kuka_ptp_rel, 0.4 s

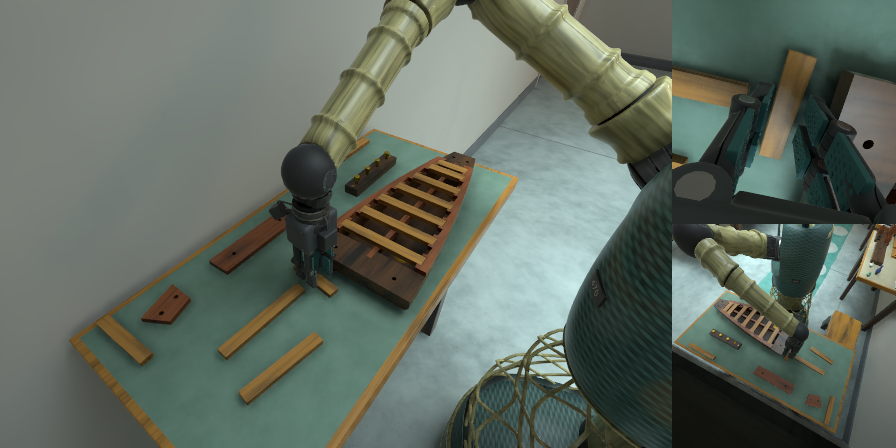R joints 122 20 54 108 -65 -61 98, 673 19 36, 1 -1 -100, -45 -89 0, 31. Torso joints 473. Base. Camera 492 467 587, 22 -71 -67, -96 -29 0

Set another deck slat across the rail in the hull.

PTP_REL {A1 -0.38, A2 -0.22, A3 -0.56, A4 0.06, A5 -0.44, A6 0.74, A7 0.18}
